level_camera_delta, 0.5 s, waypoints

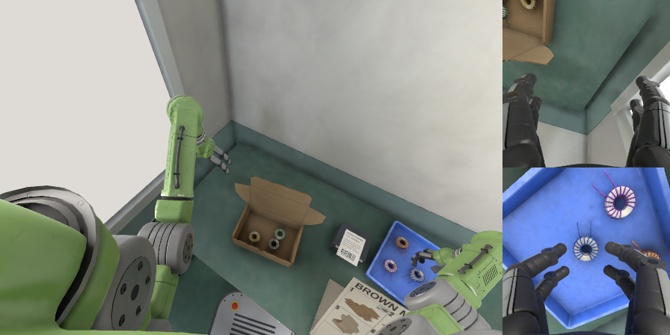R 623 820 140, -8 100 -4, -29 2 96, 50, tips 18 -33 146, 18 33 146, -18 33 146, -18 -33 146. L -156 578 441, 3 99 13, -99 1 14, 126, tips 19 74 147, 18 -74 147, -18 -74 147, -18 74 147. Base. Camera 1666, 0 81 59, 100 0 0

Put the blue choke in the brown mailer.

R503541497500510499495t500504499i500495499m500495499r500504500 L500500500500500500500t500499500i500500500m500501500r500499500 B500500500
